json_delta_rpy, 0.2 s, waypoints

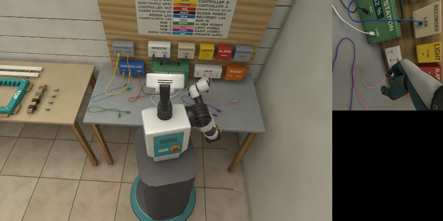R 433 -400 967, 7 -54 -84, 100 8 3, 16, tips 15 25 124, 15 69 125, 6 44 74, -10 40 66, -21 39 59. Base. Camera -588 123 2168, 59 -13 -80, -20 -98 1

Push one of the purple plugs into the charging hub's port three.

{"arm": {"position": {"x": -29.1, "y": -21.8, "z": -6.4}, "rotation": {"roll": 1.2, "pitch": 0.4, "yaw": -14.4}, "thumb": {"thumb_x": 0.0, "thumb_y": 0.1, "thumb_z": 0.0}, "index": {"index_x": -0.8, "index_y": -0.1, "index_z": -0.5}, "middle": {"middle_x": -0.1, "middle_y": 0.2, "middle_z": 0.3}, "ring": {"ring_x": 0.0, "ring_y": 0.0, "ring_z": -0.6}, "little": {"little_x": 0.2, "little_y": 0.0, "little_z": -0.7}}, "base": {"forward": 0.0, "left": 0.1, "turn_left": 0.0}}
